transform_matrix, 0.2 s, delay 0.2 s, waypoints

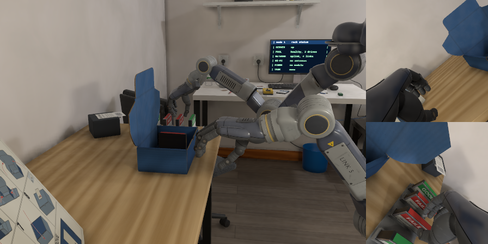R 646 -406 889, 0 -26 -96, 100 0 0, 29, tips 16 25 125, 21 69 126, 4 69 126, -12 69 121, -27 71 109. L 454 211 952, 53 -9 -85, -83 15 -53, 38, tips 15 -20 125, 21 -73 125, 4 -73 125, -12 -74 122, -27 -76 109. Base. Camera 391 929 1238, 17 -95 -27, -98 -17 -1
right matrix: 0.004 1.000 0.003 0.646 0.964 -0.003 -0.264 -0.406 -0.264 0.004 -0.964 0.889; gripper: 0.029; thumb: 0.016 0.025 0.125; index: 0.021 0.069 0.126; middle: 0.004 0.069 0.126; ring: -0.012 0.069 0.121; little: -0.027 0.071 0.109
left matrix: -0.171 -0.833 0.526 0.454 -0.985 0.145 -0.091 0.211 0.000 -0.534 -0.845 0.952; gripper: 0.038; thumb: 0.015 -0.020 0.125; index: 0.021 -0.073 0.125; middle: 0.004 -0.073 0.125; ring: -0.012 -0.074 0.122; little: -0.027 -0.076 0.109
base: 0.000 0.000 0.000

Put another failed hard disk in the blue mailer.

right matrix: -0.002 1.000 0.004 0.646 0.966 0.003 -0.259 -0.406 -0.259 0.003 -0.966 0.863; gripper: 0.013; thumb: 0.015 0.033 0.125; index: 0.021 0.060 0.126; middle: 0.004 0.059 0.126; ring: -0.012 0.062 0.122; little: -0.027 0.064 0.109
left matrix: -0.171 -0.833 0.527 0.454 -0.985 0.145 -0.091 0.211 -0.001 -0.535 -0.845 0.952; little: -0.028 -0.076 0.109
